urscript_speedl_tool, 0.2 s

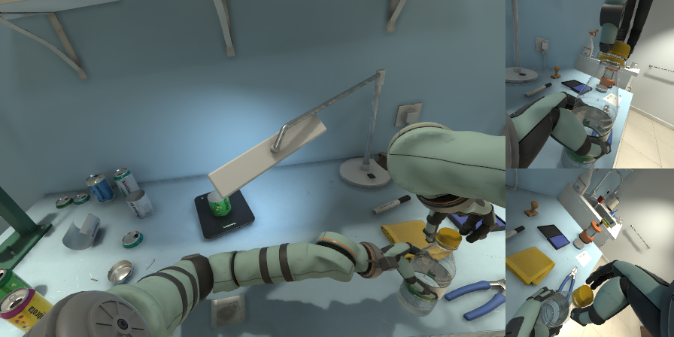R 281 350 259, 0 100 0, 100 0 6, 45, tips 13 10 104, 17 68 105, 3 68 105. L 283 472 253, 70 50 -51, -59 0 -81, 52, tips 14 -7 105, 17 -72 107, 3 -71 106. Camera 567, -8 56 83, 99 14 0

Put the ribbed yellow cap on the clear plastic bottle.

speedl(in_tool([0.005, -0.005, -0.002, 0.01, 0.00, -1.63]), a=5) # right
rq_move(111) # right
set_thumb([0.000, 0.000, 0.000]) # right
set_index([0.000, 0.000, 0.000]) # right
set_middle([0.000, 0.000, 0.000]) # right
speedl(in_tool([0.000, 0.000, 0.000, 0.00, 0.00, 0.00]), a=5) # left
rq_move(138) # left
set_thumb([0.000, 0.000, 0.000]) # left
set_index([0.000, 0.000, 0.000]) # left
set_middle([0.000, 0.000, 0.000]) # left
